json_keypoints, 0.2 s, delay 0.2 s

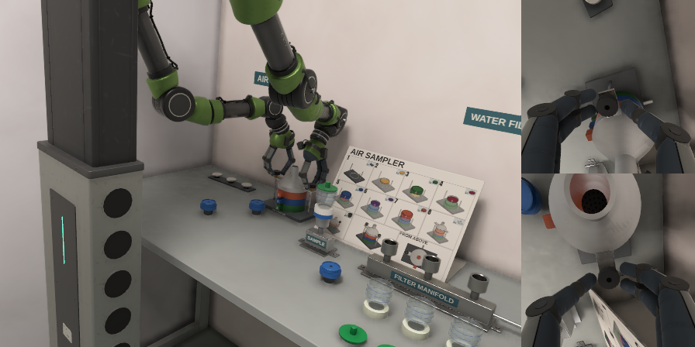R 616 -72 128, 6 0 -100, 99 -8 6, 29, tips 0 -23 145, 12 23 146, -12 22 146. L 621 89 128, -5 2 -100, 91 -41 -6, 30, tips 0 24 146, 12 -23 147, -12 -22 147. Base. Camera -529 -871 582, 71 64 -30, 69 -72 9
{"right": {"points": [609.1, -71.6, 248.0, 592.1, -69.9, 126.8, 640.8, -74.0, 129.8], "thumb": [0.0, -23.4, 145.0], "index": [11.5, 23.0, 146.1], "middle": [-11.5, 22.4, 146.2]}, "left": {"points": [627.1, 85.8, 247.6, 643.5, 78.5, 126.3, 597.8, 98.8, 129.3], "thumb": [0.0, 24.4, 145.5], "index": [11.5, -23.2, 146.5], "middle": [-11.5, -22.5, 146.5]}, "base": [0.0, 0.0, 0.000]}

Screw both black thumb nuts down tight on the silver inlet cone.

{"right": {"points": [607.8, -71.1, 248.9, 595.1, -69.7, 127.8, 635.3, -73.1, 130.3], "thumb": [0.0, -18.4, 145.0], "index": [11.5, 18.1, 146.1], "middle": [-11.5, 17.5, 146.2]}, "left": {"points": [627.1, 85.0, 247.8, 638.4, 80.0, 126.9, 602.9, 95.7, 129.2], "thumb": [0.0, 17.8, 145.5], "index": [11.5, -17.0, 146.5], "middle": [-11.5, -16.2, 146.5]}, "base": [0.0, -0.1, 0.000]}
